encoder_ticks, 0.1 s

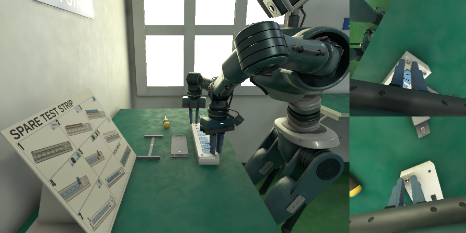R joints 37 43 -50 121 -122 106 159, 363 -188 44, -1 0 -100, -99 16 1, 15. L joints 101 42 -125 131 -103 64 -157, 312 157 52, 0 0 -100, 91 41 0, 15. Torso joints 386. Base. Camera 453 887 402, 0 -96 -30, -100 0 0
2468,2542,1483,3424,661,3253,3853,15,3194,2529,628,3538,878,2776,263,15,386,0,0,2048

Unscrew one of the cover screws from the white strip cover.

2469,2542,1482,3424,661,3253,3850,22,3191,2528,627,3537,875,2774,265,15,386,0,0,2048
